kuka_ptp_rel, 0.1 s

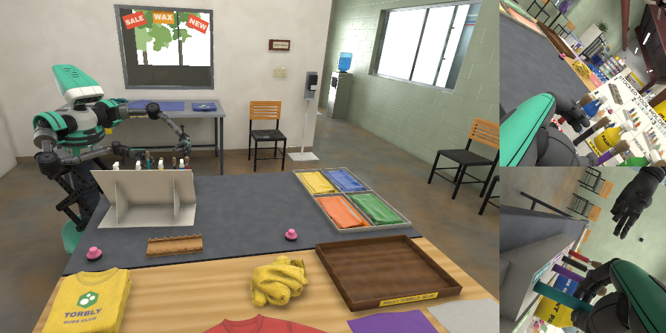R joints 75 40 -76 111 -1 -58 -4, 649 -82 122, 86 -43 -28, 45 90 -1, 11, tips 15 35 124, 23 61 125, 7 60 125, -10 42 56, -22 42 51. L joints 109 38 -126 63 45 41 144, 704 118 157, -4 -99 -10, -100 4 1, 35, tips 14 -22 124, 23 -72 125, 7 -73 125, -10 -40 67, -21 -39 60. Torso joints 185. Base. Camera 1743 -1217 806, -35 84 -41, 91 40 4

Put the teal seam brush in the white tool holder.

R: PTP_REL {A1 -0.12, A2 -0.04, A3 -0.04, A4 -0.08, A5 -0.17, A6 0.06, A7 0.08}
R: GRIP(0.0)
